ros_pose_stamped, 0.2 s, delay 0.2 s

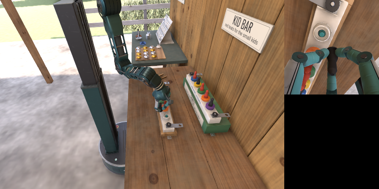R 304 -290 116, -1 0 -100, -98 19 1, 17, tips 0 -15 152, 15 9 151, -15 9 152. Base. Camera 155 -908 747, 5 77 -64, 99 -11 -5
pose: {position: {x: 0.3037, y: -0.2901, z: 0.1157}, orientation: {x: 0.637, y: -0.771, z: -0.004, w: 0.001}}
gripper: {position: 0.0167}
thumb: {thumb_x: 0.0000, thumb_y: -0.0148, thumb_z: 0.1523}
index: {index_x: 0.0151, index_y: 0.0087, index_z: 0.1514}
middle: {middle_x: -0.0153, middle_y: 0.0089, middle_z: 0.1519}
base: {forward: 0.0000, left: 0.0000, turn_left: 0.000}

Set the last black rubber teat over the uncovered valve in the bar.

pose: {position: {x: 0.3367, y: -0.3139, z: 0.1123}, orientation: {x: 0.638, y: -0.770, z: 0.000, w: 0.000}}
gripper: {position: 0.0013}
thumb: {thumb_x: 0.0000, thumb_y: -0.0074, thumb_z: 0.1487}
index: {index_x: 0.0068, index_y: 0.0038, index_z: 0.1472}
middle: {middle_x: -0.0060, middle_y: 0.0034, middle_z: 0.1475}
